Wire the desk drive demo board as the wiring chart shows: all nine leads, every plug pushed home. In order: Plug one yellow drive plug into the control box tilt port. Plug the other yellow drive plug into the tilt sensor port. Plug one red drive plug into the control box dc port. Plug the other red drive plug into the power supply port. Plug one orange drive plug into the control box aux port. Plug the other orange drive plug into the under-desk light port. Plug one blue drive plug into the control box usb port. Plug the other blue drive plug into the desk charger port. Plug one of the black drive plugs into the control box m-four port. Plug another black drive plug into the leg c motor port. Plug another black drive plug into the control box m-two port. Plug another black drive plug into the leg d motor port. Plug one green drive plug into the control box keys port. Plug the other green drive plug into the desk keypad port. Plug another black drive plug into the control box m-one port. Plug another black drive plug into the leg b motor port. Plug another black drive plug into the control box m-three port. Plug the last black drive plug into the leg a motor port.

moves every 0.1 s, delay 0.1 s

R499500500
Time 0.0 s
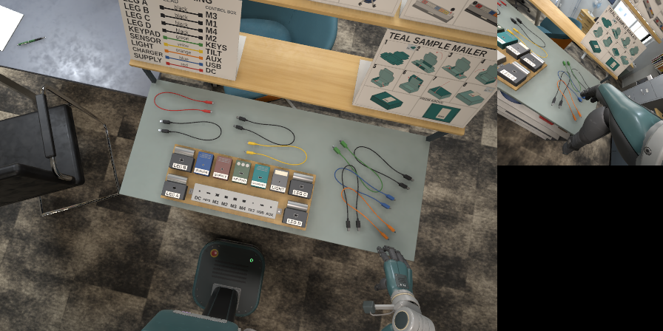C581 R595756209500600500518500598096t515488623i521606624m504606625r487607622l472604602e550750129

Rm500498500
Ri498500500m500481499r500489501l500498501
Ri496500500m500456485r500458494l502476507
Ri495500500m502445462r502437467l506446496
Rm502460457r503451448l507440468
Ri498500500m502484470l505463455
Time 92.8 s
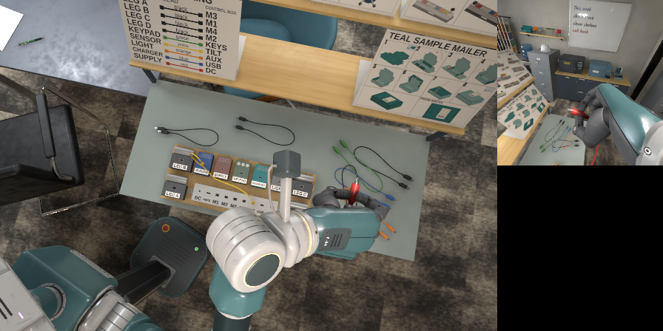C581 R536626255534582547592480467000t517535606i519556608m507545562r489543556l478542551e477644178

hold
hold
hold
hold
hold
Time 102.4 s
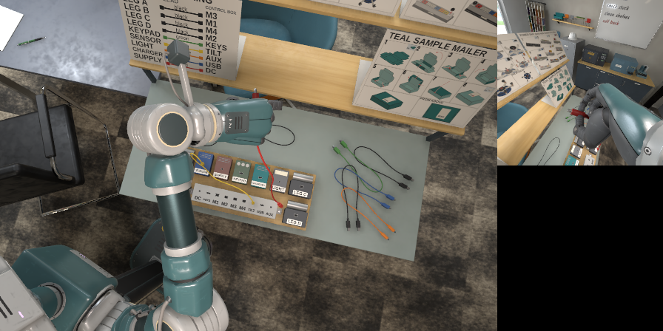C581 R497645301516587546599488490000t516535606i519556608m507545562r489543556l478542551e469641206

R458520547497491503500t503520488i504482487
R459521546497491503500t504522486i505480485
R459523545497491502500t504524484i505478483
R460526544497491502500
R461530543497491502500t504522486i505480485
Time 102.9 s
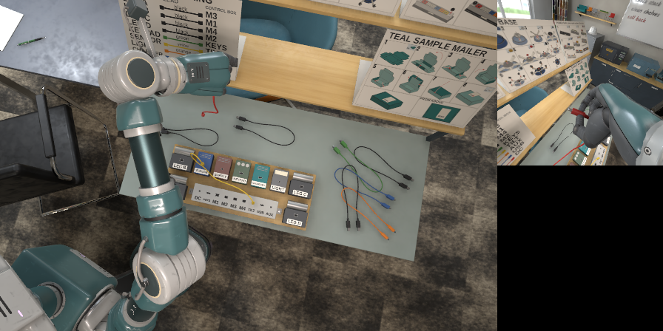C581 R475656326504591542600493506000t517536606i519556608m507545562r489543556l478542551e458646227

R463534542497492502500i505479484
R464537541498492502500i505480485e476530538
R467541538498493502500t503518489i504483488m500501499l500501499e479537537
R474549532497494502500t503513493i503487492r500501499e486540531
R480556525498494501500t502511495i502489494r500500499e496535523
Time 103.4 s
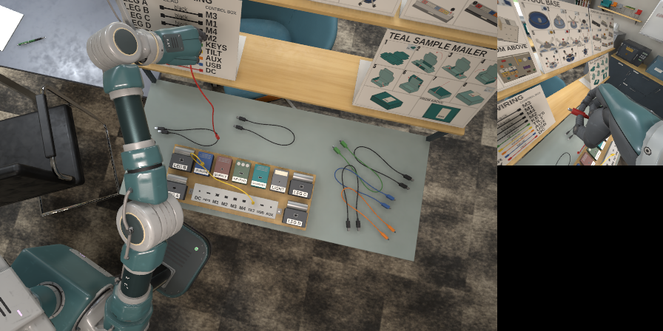C581 R457675348495593537598497521000t517536606i519556608m507545562r489543555l478542551e445659246

R489560517499495501500
R496562510499496501500t502511494i502489493m500499501
R500561506t502514492i503487491r500500501l500499501e517534508
R500559502500500501500t502511494i501489493e519535505
R499554489501501506500
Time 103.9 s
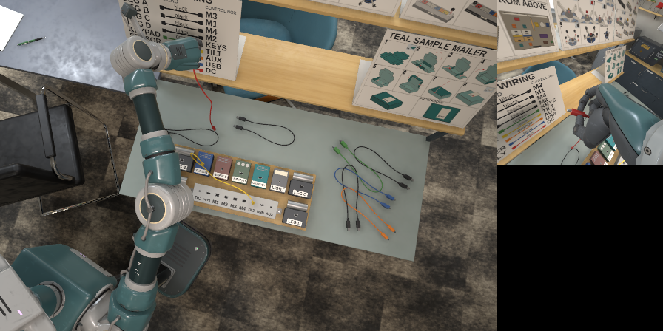C581 R452706358490594533596500529000t517535606i521556608m507545562r490543555l478542550e449675253

R499548473502502513500l501500500
R500540461503504523500t503513493i502488492
R501534458503506530500t503515492i503486491
R501529460502508533500t503518490i503484489
R500525463501510534500t503520488i504482487
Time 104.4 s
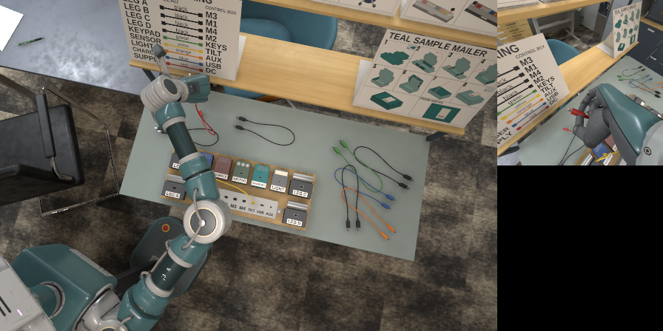C581 R451730345466586538593527524000t517535606i519556608m507545562r490543556l478542551e473689242

R498522466500512533500t504522486i505480485
R498520468499513532500t504524484i505478483
R498518469497513532500
R498517469496514532500
R498517470495516531500
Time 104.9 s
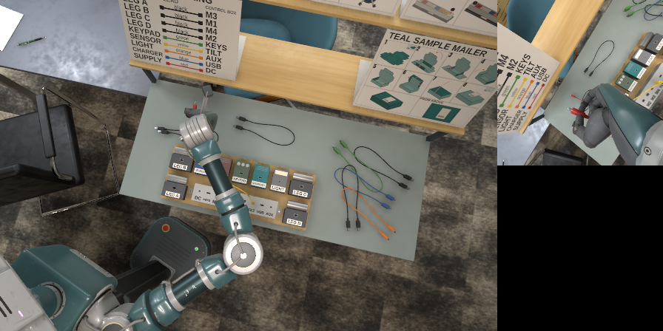C581 R450740329436559549571570508000t517536606i519556608m507545562r490543556l478542551e490705224

R497517472495517530500
R496517473494517529500
R496516473492517529500t504521486i505479485
R496516472491517528500t503519488i504481487e508518465
R496515473491517528500t503520487i504481486
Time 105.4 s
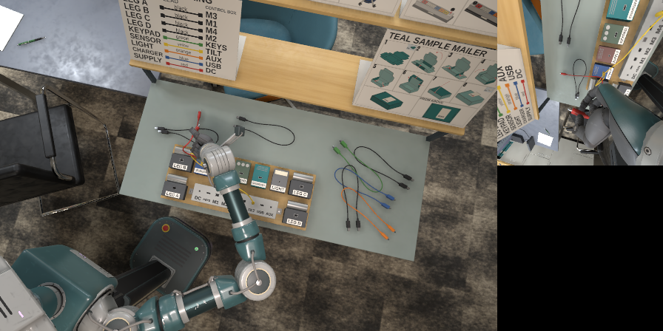C581 R448749313431523568517597484000t517536606i519556608m507545562r490543556l478542551e497719206

R495515473490518527500t503519488
R495515473489518527500t503517490i504483488
R494514473488518526500t502515492i503485490r500500499
R494514473487518525500t502512494i503488493m500500499
R494514473486518525500t501511494i502489493
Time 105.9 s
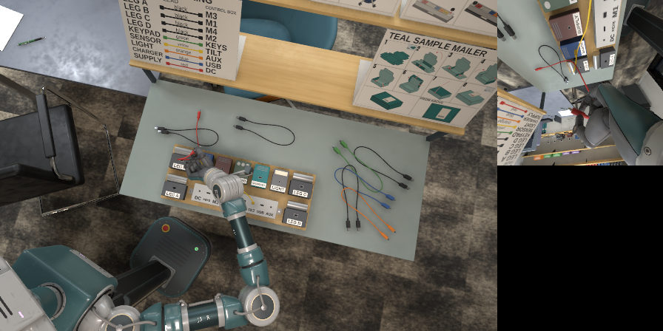C581 R447756301447508585467590470000t518536606i519556608m507545562r490543556l478542551e499726188

R494515473486518525500
R494515473485518525500m500500501
R494517473484518524500t503511494
R494520474484518523500
R494524476484518523500
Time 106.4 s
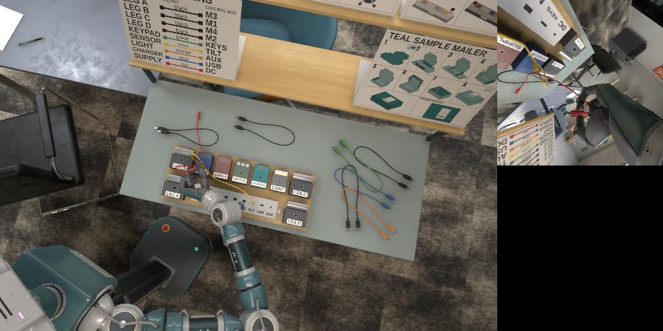C581 R446764288474514595422555470000t516536606i525555607m507545562r490543555l478542551e499729172

R495529479483518523500
R496534482483518522500
R496542488484516520500
R497549493486513517500t505512494
R497547497492508510500t505513493i496488493
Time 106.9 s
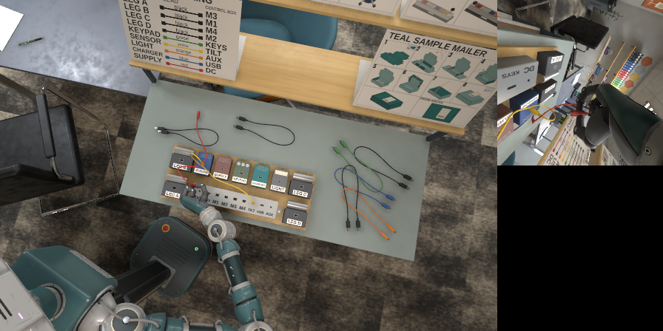C581 R445782276496539592401508492000t516536606i525555607m507545563r490543555l478542551e496732163

R498540499t505515491i497486491
R498523499t505515491i498486491
Rt504512493i499489493
Ri501490494
hold
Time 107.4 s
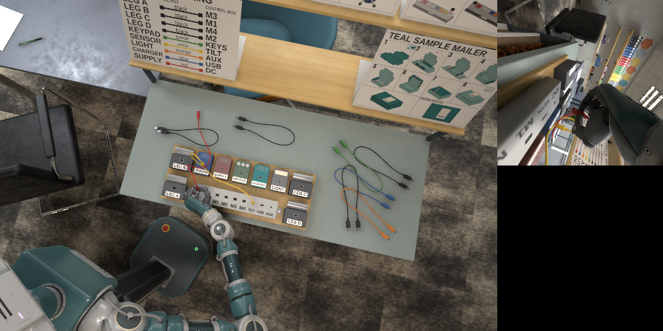C581 R445799275499545589400499499000t519535606i520556608m507545563r490543555l478542551e492743163

Ri500489493
Rt502512494i502490494
R499500500
R499500501
hold
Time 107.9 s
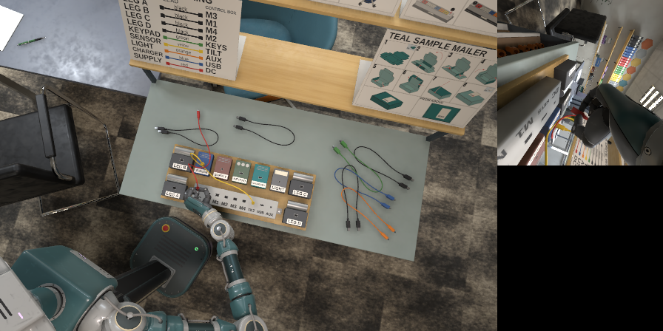C581 R445799275499545589400499499000t520536606i518556608m507545563r490543555l478542551e492742163

R499499500
hold
hold
hold
R497500499502500496500
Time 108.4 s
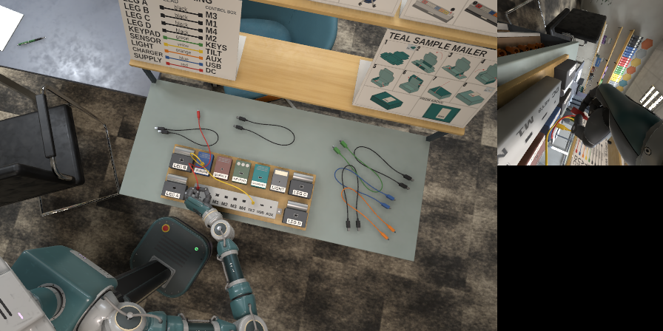C581 R445799275499545589400499499000t520536606i519556608m507545563r490543555l478542551e492742164

R496500499504500493500
R496499498505500491500t500511495i502489494
R497499498504499491500
R498499499503499494500
R498499500
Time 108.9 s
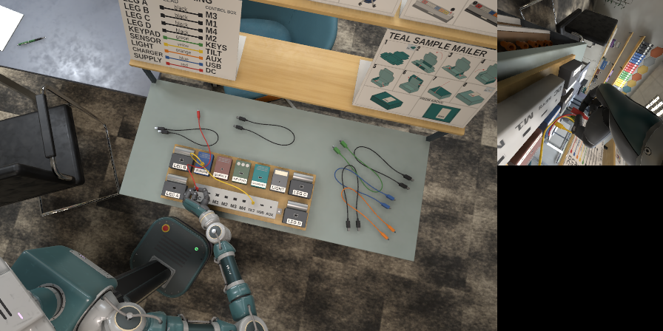C581 R444799275503539592401511499000t519535606i518556608m507545563r490543555l478542551e492741163

hold
R498499500
R498501500
R498511500498501503500
R498520500497501505500
R498518500498500504500
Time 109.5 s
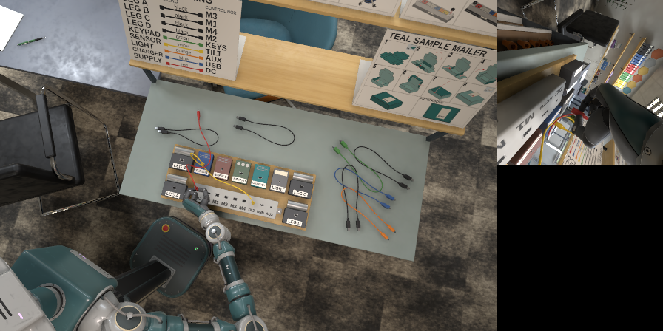C581 R444800275503540592401511499000t519536606i519556608m507545563r490543555l478542551e492743163

R499511500
R499507500
R498506500
R498504500
Rt501512493i502488492
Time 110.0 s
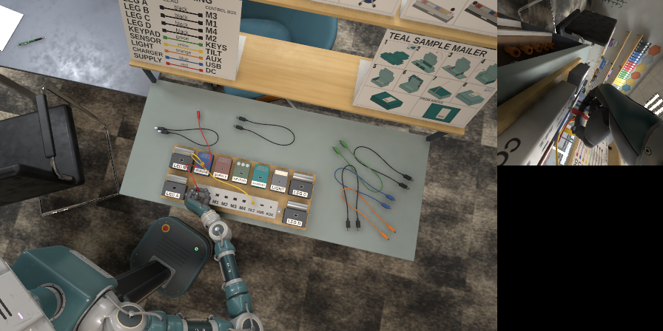C581 R444807275502541591400507499000t518536606i519556608m507545563r490543555l478542551e489748163

Rt502515492i503486490
Rt502517490i502483488
Rt503519488i501481485
Rt504521487i504479484
Rt504523484i505478482
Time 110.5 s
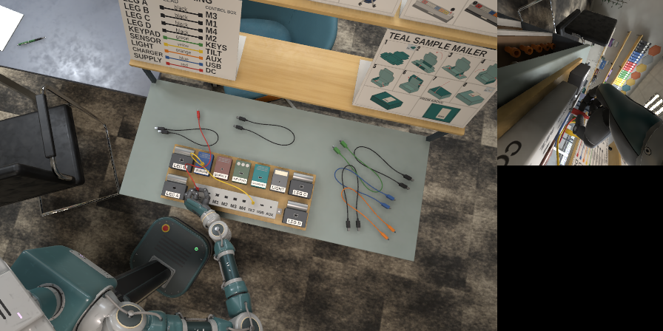C581 R444807275502541591400507499000t517536606i519556608m507545563r490543555l478542551e488748163

Rt504523485
hold
R499500499501501500500
R499501497505501500500
R500502496510500500500
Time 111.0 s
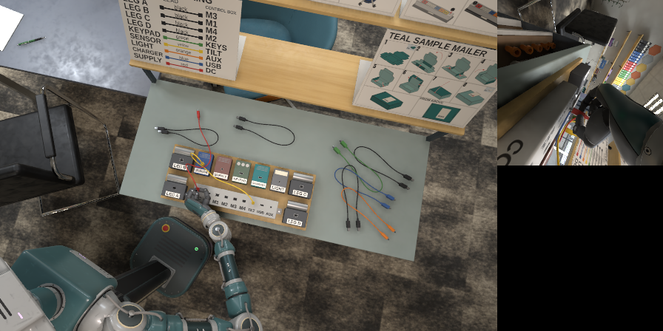C581 R444807275502540592400507500000t517536606i519556608m507545563r490543555l478542551e488749163

R500502495512500500500
R500502495511500500500
R500503497507500499500
R501504498
R501504499500501500500
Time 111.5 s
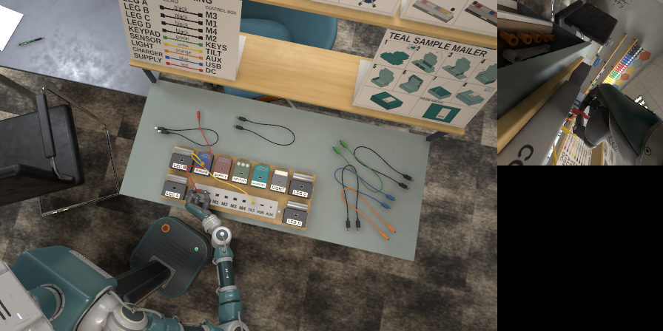C581 R444807274501524597400507500000t517536606i518557608m507545563r490543555l478542551e479757156

R501505499
R502506499
R502506499
R503507499
R503508498
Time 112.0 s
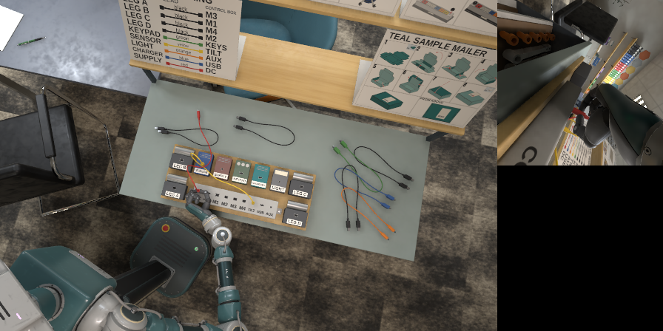C581 R444807274502524597400506500000t517537606i518557608m507545563r490543555l478542551e479758155

R503509498
R503510499
R503509499
R503509498
hold
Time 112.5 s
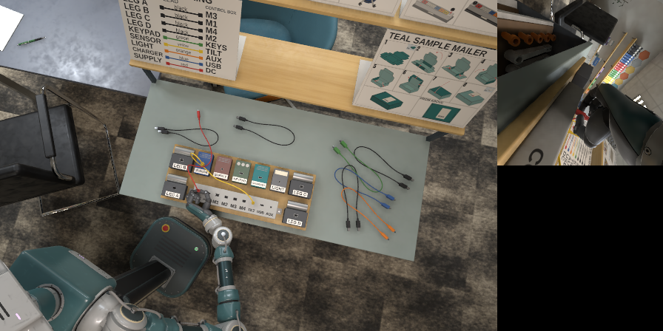C581 R444808274502524597400506500000t517537606i518557608m507545563r490543555l478542551e478759156

R503510498
hold
hold
R501504499t504520486i505479485
R498500499499500500500t502510494i502489494
R498498499500500500500t500499500i500499500
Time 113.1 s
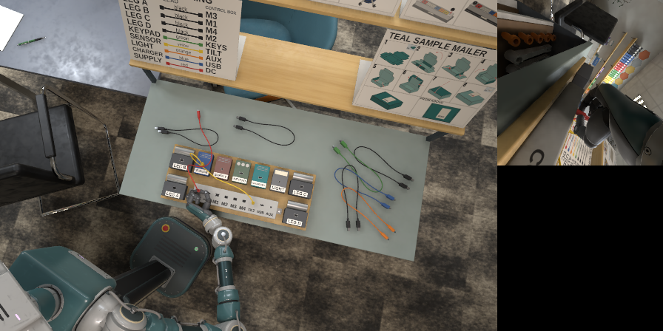C581 R444809274502524597400506500000t516537606i518557608m507545563r490543555l478542551e478759156

R498498498i500501500
R499497495t500499500i500502500
R499497490t500498500i500502499
R498495484497500500500t500496500i500503499
R498492481494500500500t500493501i499507499m500499505r500498504l500498504
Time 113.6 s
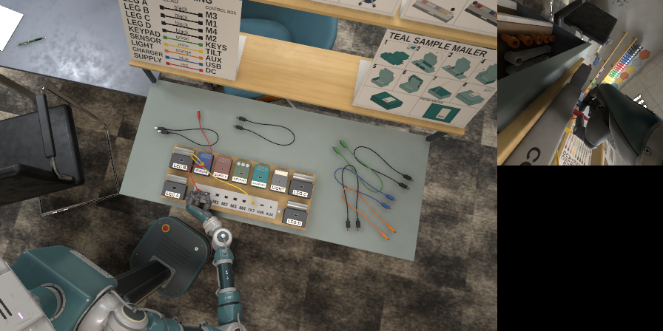C581 R445808272502524597400506501002t516535606i518559609m507545563r490543555l478542551e478758153

R498489478488500500500m500499506r500499503l500499503
R498485477483499500500t501497500m500500506r500498506l501498506
R499480481481499500500i500501500m500500506r500499503l501500503
R499478486481499500500m500500505l500500503e527451511
R499473490483500500500r500500502l500500502e519459508
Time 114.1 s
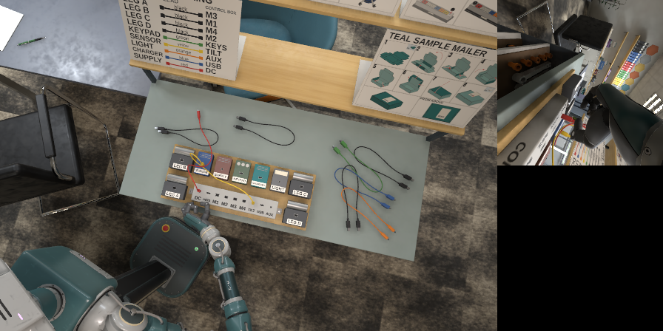C581 R444802261501546589400505499012t517528606i517566608m507544570r490541561l478540556e490739152

R499465495m500500502e511468499
R498460498r500500502e505476493
R497461500499500500500r500500502l501500501
R497469501r500500502
R498483501r500500502
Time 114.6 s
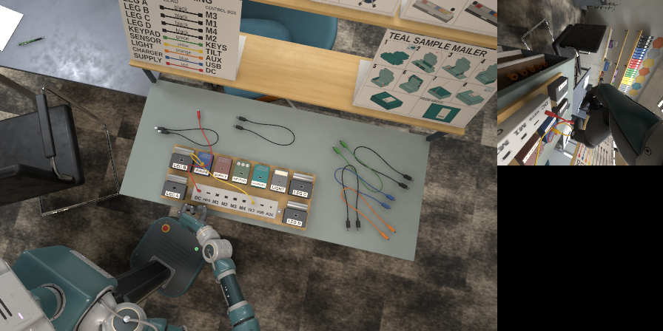C581 R444785257502559581400505498012t517528606i517566608m507544574r490541564l478540558e496723152

Rl500499501
hold
hold
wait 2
R497500501
hold
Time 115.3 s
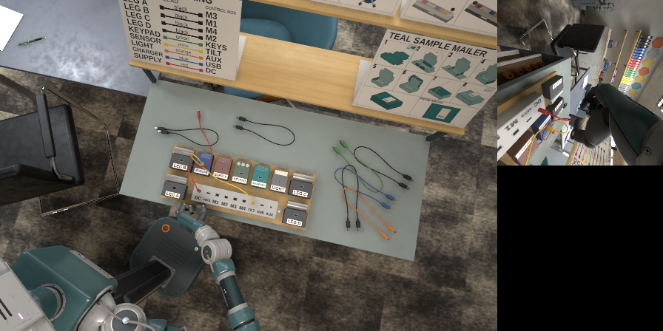C581 R444781258502559581400505498012t517528606i517566608m507544574r490541566l478539560e496721151

hold
hold
B500499502
B500495509
R498499500 B500489522
B501482535
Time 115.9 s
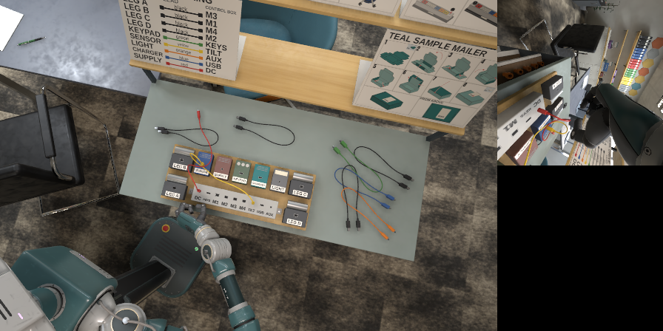C581 R444781258501559581400505498012t517528606i517566608m507544574r490541566l478539560e497721152

B501475547
B501469557
B502465566
B503462573
B503460578
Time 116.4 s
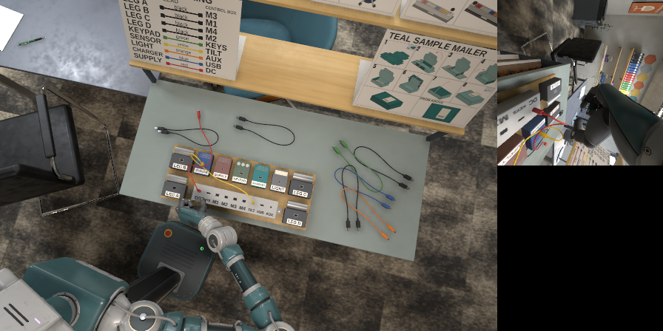C581 R443781262489559580402505483012t517528606i517566608m507544574r490541566l478539560e513721168

B503459580
B503459579
B503460577
B503462573
B503466567
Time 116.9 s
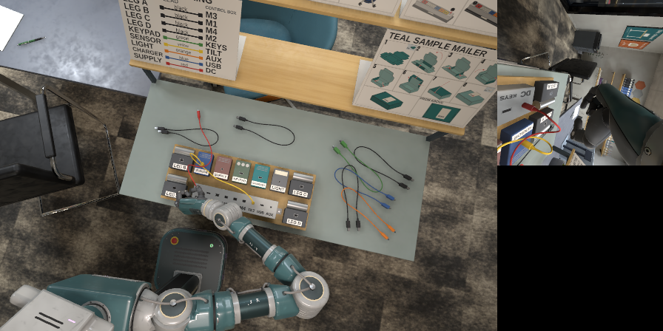C581 R439781270467559574411505456012t517528606i517566608m507544574r490541566l478539560e533721199

B502470558
B501476547
B501482535
B500488523
B500494511
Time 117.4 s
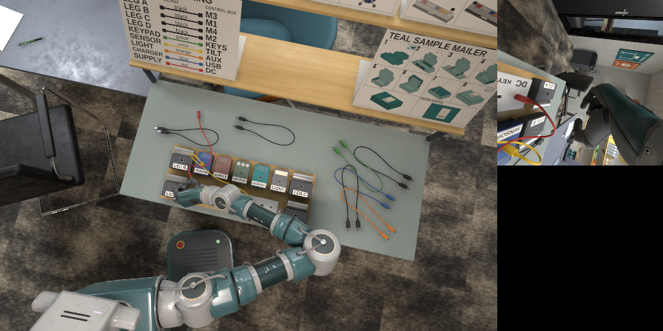C581 R434781275451559564423505437012t517528606i517566608m507544574r490541566l478539560e541721224

hold
hold
hold
hold
hold
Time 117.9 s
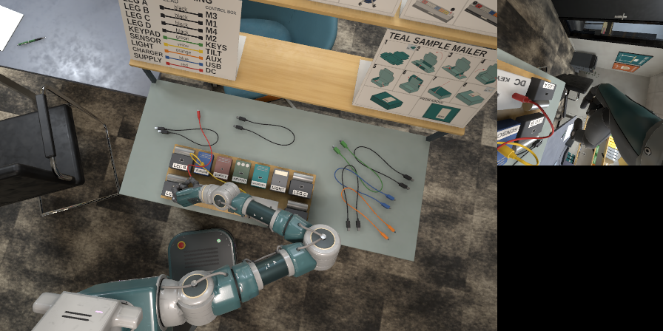C581 R433781275450559564424505435012t517528606i517566608m507544574r490541566l478539560e541721226

R501500519496490496500
R503499539493479492500
R502496550491473490500
R502497547491471488500
R501497543492469486500
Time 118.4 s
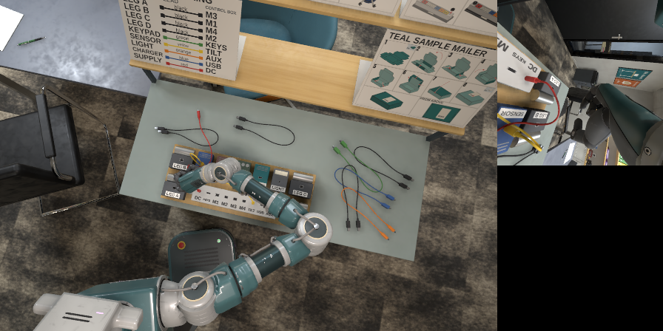C581 R435781287442568545442505419012t517528606i517566608m507544574r490541566l478539560e535726238

R501497538494469485500
R500497535496470484500
R500497534498470484500
R500498533499469483500
R500499531501469483500e432480540
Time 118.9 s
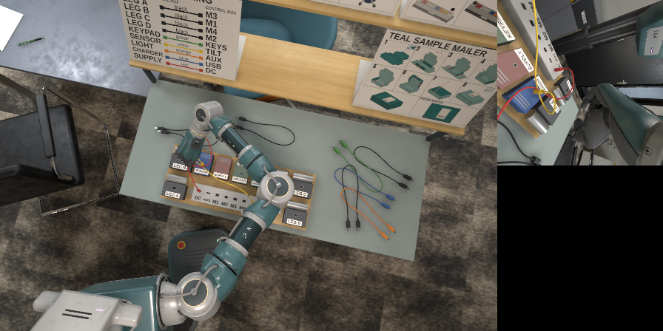C581 R437781307447585506494504400012t517528606i517566608m507544574r490541566l478539560e508727266

R499499530503469483500e432473532
R499498529506470483500e434469525
R499497529508470484500e435471518
R500497529509469485500e440481510
R501497529510469486500e449489504
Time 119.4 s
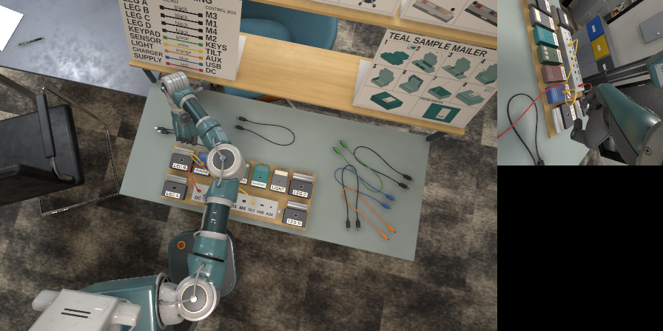C581 R438781322475596489548503412012t517528606i517566608m507544574r490541566l478539560e475714281

R501499528511469487500
R501501528513469488500
R501505528514469489500
R502511528515469491500
R502517527516469493500
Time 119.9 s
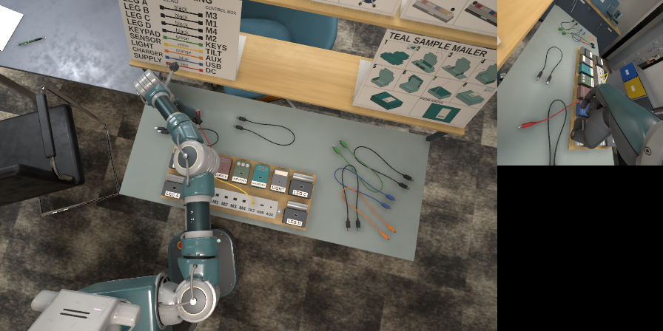C581 R439782336497600499584502446012t517528606i517566608m507544574r490541566l478539560e458710283

R503527522517469495500e516505500
R503536515517469497500e524514500
R502547507515472498500e524524497
R500552501513477500500
R498550498508486501500
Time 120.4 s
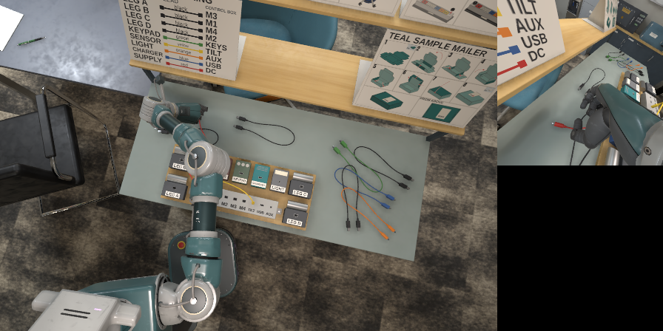C581 R441798349499596527600500502012t517528606i517566608m507544574r490541566l478539560e466714282

R498541498e497534493
R498524499e496526494
hold
hold
hold
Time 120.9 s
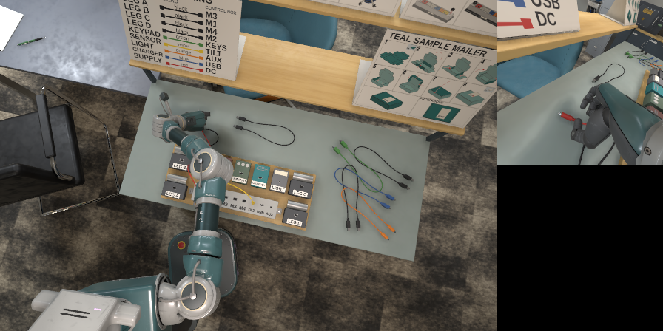C581 R441815349495594533599500514012t517528606i517566608m507544574r490541566l478539560e467726280

hold
R500499499
R501499499
hold
hold
hold
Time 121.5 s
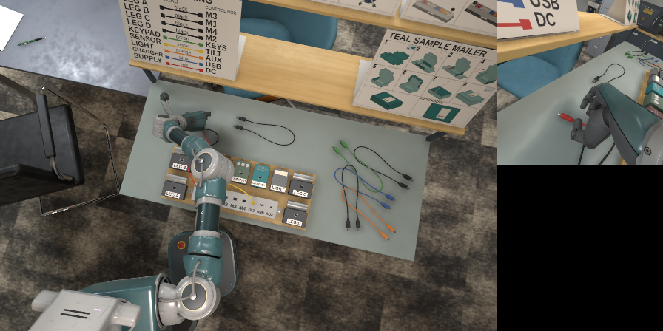C581 R441815349495594534599500515012t517528606i517566608m507544574r490541566l478539560e468726280

R498513507499500499500
R497526514
R497531510499500499500
R498525504
R500516499
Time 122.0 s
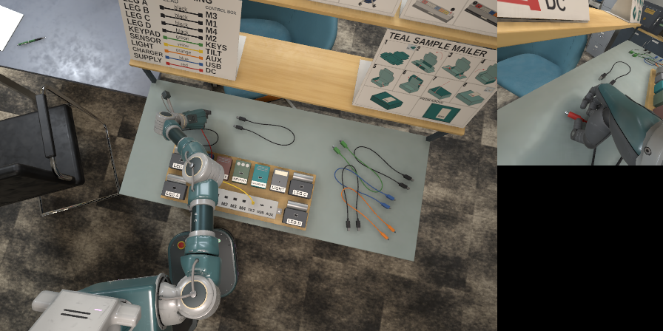C581 R440823354496595532599500515012t517528606i517566608m507544574r490541566l478539560e458734277

R500508498
R500503498
hold
hold
Rt500504501i501495501
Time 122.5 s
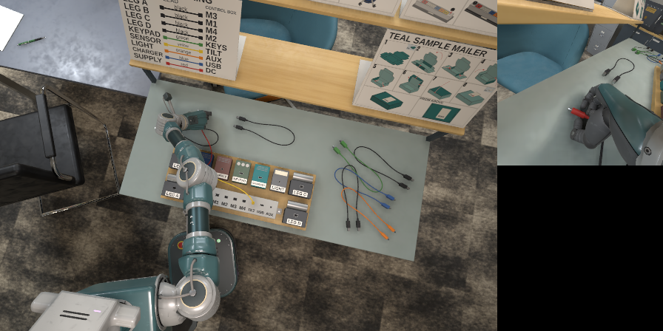C581 R440827354496594533599499515011t518528606i518566607m507544574r490541566l478539560e454738275

hold
Ri500495500
Rt499503500i500495500
Ri500495500
Rt499502500i500495500
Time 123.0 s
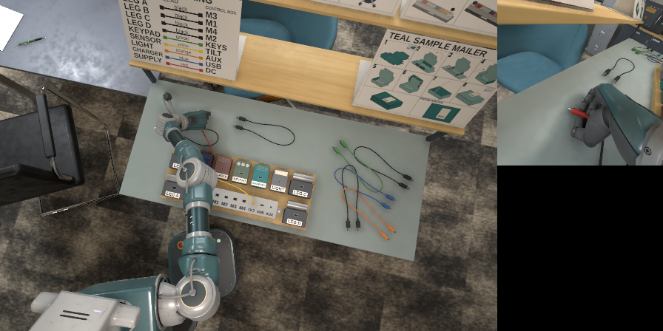C581 R440827354496594533599499515004t518533606i518559608m507544574r490541566l478539560e454738275

Rt500500501i500499500
Rt501507497i502493496m500500499r500500499l500501499
Rt502517491i504485490m500500497r500500497l501500497
Rt502523486i504480485l501501497
R500500498t502521487m500500497r500500497
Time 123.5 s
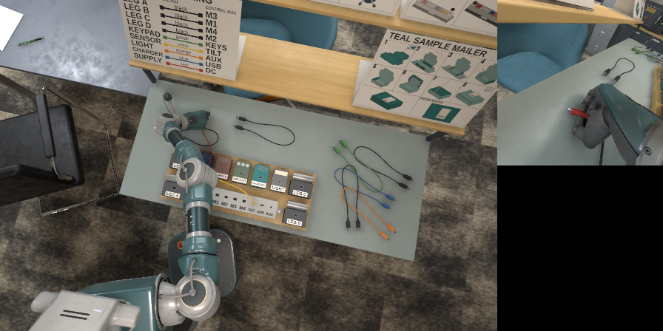C581 R440828354496594532599499515000t518535605i519556606m507544572r490541564l479539558e454738275

R500496498t503522486i505479486m500500497r500500497l501500498
R500490498m500500497l500500498
R499483498t502520488i504480487m500500497r500500497l500500498
R500484498t501516491i503484490m500500497l500500498
R499490498t501512493i503488492m500500497r500501497l500501498
